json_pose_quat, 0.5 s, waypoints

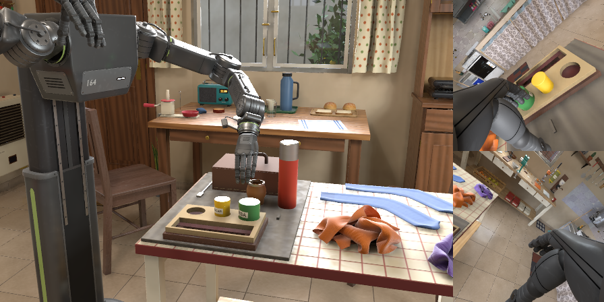R 398 -350 1284, 0 0 -100, 100 0 0, 81, tips 13 -10 103, 18 89 104, 3 90 105, -11 90 102, -24 88 86. L 490 127 904, 0 0 -100, -34 94 0, 75, tips 12 5 104, 18 -83 106, 3 -83 106, -10 -83 103, -23 -83 89. Base. Camera 1036 -952 1305, -47 84 -26, 88 48 0
{"right": {"position": [0.398, -0.350, 1.284], "rotation": [0.001, -0.707, -0.707, 0.000], "gripper": 0.081, "thumb": [0.013, -0.010, 0.103], "index": [0.018, 0.089, 0.104], "middle": [0.003, 0.090, 0.105], "ring": [-0.011, 0.090, 0.102], "little": [-0.024, 0.088, 0.086]}, "left": {"position": [0.490, 0.127, 0.904], "rotation": [0.000, -0.173, 0.985, -0.002], "gripper": 0.075, "thumb": [0.012, 0.005, 0.104], "index": [0.018, -0.083, 0.106], "middle": [0.003, -0.083, 0.106], "ring": [-0.010, -0.083, 0.103], "little": [-0.023, -0.083, 0.089]}, "base": [0.000, 0.000, 0.000]}

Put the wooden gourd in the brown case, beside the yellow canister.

{"left": {"position": [0.496, 0.211, 0.881], "rotation": [0.000, -0.177, 0.984, 0.006], "index": [0.017, -0.082, 0.106]}}
